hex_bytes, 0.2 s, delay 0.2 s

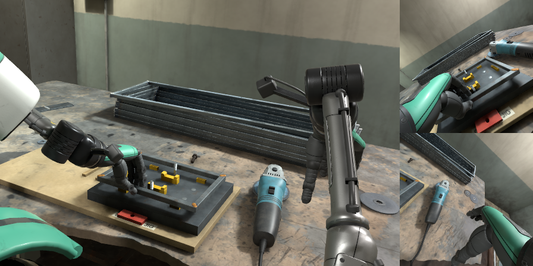R 226 297 583, -1 100 1, 56 0 83, 96, tips 15 -12 123, 21 106 124, 4 106 125, -13 107 122, -28 104 102. L -115 423 759, 29 94 19, -46 31 -83, 7, tips 15 -35 123, 22 -58 127, 4 -57 125, -12 -56 122, -27 -57 109. Base. Camera 500, 2 35 94, 100 -7 0

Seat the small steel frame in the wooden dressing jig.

8008008008008008000008008008008008008008008008008008008008008008007F8810839800800800FFF800800800800800800800800800800800800800800800800800800
